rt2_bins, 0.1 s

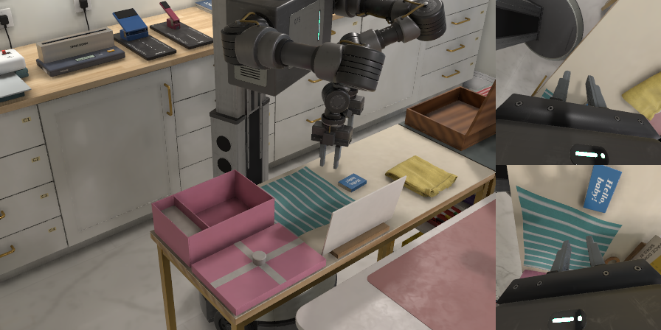R 319 -168 101, 2 -9 -100, 98 20 1, 30. L 258 47 96, -1 -3 -100, 98 19 -1, 30. Base. Camera 967 -1554 1053, -47 70 -54, 83 56 -1

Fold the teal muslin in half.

0 120 126 124 127 128 132 185 123 125 126 129 128 131 185 128 128 128
